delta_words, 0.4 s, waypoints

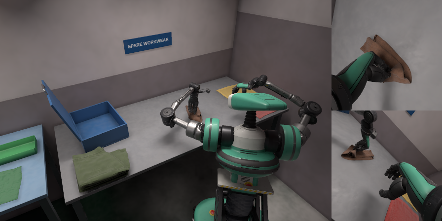R 490 800 1376, -14 98 16, -65 -21 73, 48, tips 15 15 125, 21 79 126, 4 78 126, -13 79 121, -27 81 109. L 188 951 1406, -9 85 -51, -9 -52 -85, 0, tips 14 -39 125, 21 -52 126, 4 -52 126, -12 -47 122, -28 -49 109. Base. Camera 1003, -2 55 84, 100 4 0

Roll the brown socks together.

R right 0 close 1t500500500m500500500r500500500l500500500 L right 2 down 7 away 14 tipnear 4 ccw 5 tipleft 1t505464482i499521490m501510495r500500500l500500500 B500500500
